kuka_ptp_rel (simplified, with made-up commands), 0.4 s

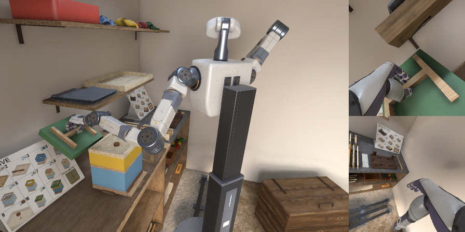R joints 1 140 -38 122 -28 7 155, 412 -469 462, 0 0 -100, 100 0 0, 96, tips 15 -12 123, 21 106 124, 4 106 125, -13 107 122, -28 104 102. L joints -35 37 47 103 31 -31 18, 372 692 314, 40 31 -86, -72 -48 -51, 12, tips 15 -32 124, 21 -60 126, 4 -59 125, -12 -57 122, -28 -55 110. Torso joints 928. Base. Camera -806 778 835, 80 -48 -36, -50 -86 5

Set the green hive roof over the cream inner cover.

R: PTP_REL {A1 0.13, A2 -0.14, A3 -0.12, A4 -0.09, A5 -0.05, A6 0.11, A7 -0.09}
L: PTP_REL {A1 -8.19, A2 6.09, A3 10.33, A4 6.13, A5 10.49, A6 -18.78, A7 3.07}
L: GRIP(0.6)
